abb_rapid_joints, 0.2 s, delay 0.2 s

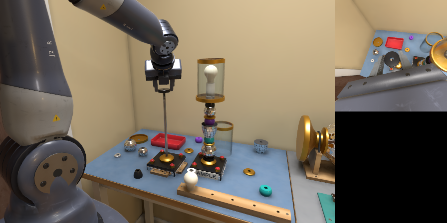R joints 13 9 104 46 41 109, 516 6 324, 62 34 -71, 49 -87 1, 43. Torso joints 461. Base. Camera -122 -348 458, 84 45 -29, 46 -89 -4
MoveAbsJ [12.6,9.0,103.7,46.2,40.6,108.6], vmax, fine, tool0;
g_MoveTo 42.7;
Set_torso [461.0];
Set_base [0.0,0.0,0.0];

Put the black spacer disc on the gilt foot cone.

MoveAbsJ [10.9,10.9,102.4,46.3,39.0,109.4], vmax, fine, tool0;
g_MoveTo 36.0;
Set_base [-0.2,0.1,0.0];
